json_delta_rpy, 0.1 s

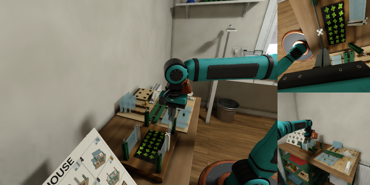R 489 114 179, 0 0 -100, 99 -10 0, 2. Camera 423 697 620, 31 -83 -47, -94 -33 -4

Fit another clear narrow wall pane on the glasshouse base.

{"arm": {"position": {"x": 0.5, "y": 0.0, "z": -13.2}, "grip": 0.00}}
